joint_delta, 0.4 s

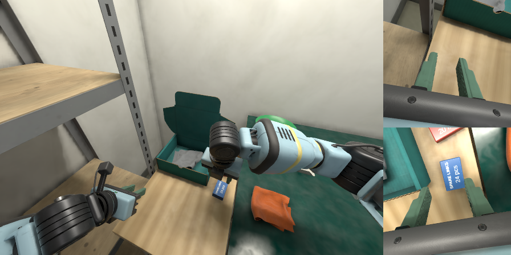R joints 106 34 -79 113 68 -102 110, 492 -149 103, 18 -13 -97, -58 -82 0, 51. L joints 67 43 -51 136 28 -80 45, 480 129 101, 65 -30 -70, -42 -91 0, 30. Torso joints 359. Base. Head -8 36. Camera 217 -12 526, 80 -11 -59, -14 -99 0

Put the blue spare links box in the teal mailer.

R475508473509460521512503 L502500501501502497500500 T498 B500500500
